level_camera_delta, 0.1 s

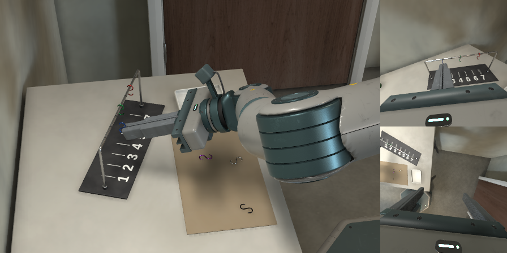R -30 572 1336, 0 100 0, -13 0 99, 128. L -122 821 903, -89 41 21, 23 -1 97, 1. Camera 927, -1 67 74, 100 1 0

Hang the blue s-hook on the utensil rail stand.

R500500500500500500500 L498500499500500500499
